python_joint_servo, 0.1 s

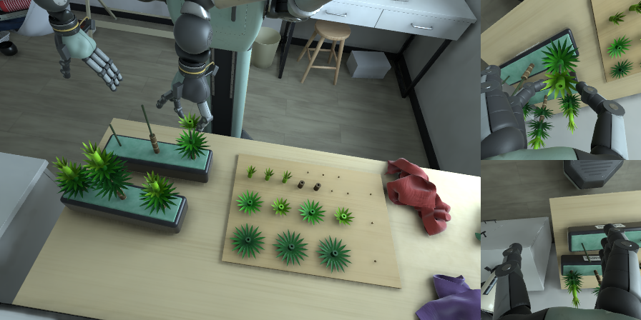R joints 154 62 -133 135 -84 30 64, 371 -320 251, 0 0 -100, 0 100 0, 126, tips 0 -75 145, 23 74 147, 0 74 147, -23 74 147. L joints 128 16 -107 109 -68 25 66, 477 2 259, 13 -7 -99, 50 87 0, 48, tips 0 34 145, 23 -94 136, 0 -32 146, -23 -93 136. Torso joints 693. Base. Camera 936 159 805, -55 -1 -84, -14 99 8
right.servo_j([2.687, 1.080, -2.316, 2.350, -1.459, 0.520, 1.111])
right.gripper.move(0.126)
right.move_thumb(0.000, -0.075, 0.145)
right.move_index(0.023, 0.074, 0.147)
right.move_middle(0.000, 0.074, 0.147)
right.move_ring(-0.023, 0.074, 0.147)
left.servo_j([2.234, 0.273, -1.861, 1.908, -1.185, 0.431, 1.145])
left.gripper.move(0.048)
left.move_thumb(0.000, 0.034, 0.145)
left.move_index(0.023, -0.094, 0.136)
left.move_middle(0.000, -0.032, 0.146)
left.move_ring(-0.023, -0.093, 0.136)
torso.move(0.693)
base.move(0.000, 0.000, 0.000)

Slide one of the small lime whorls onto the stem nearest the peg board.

left.servo_j([2.228, 0.268, -1.859, 1.906, -1.181, 0.424, 1.148])
left.gripper.move(0.033)
left.move_thumb(0.000, 0.032, 0.144)
left.move_middle(0.000, -0.028, 0.146)
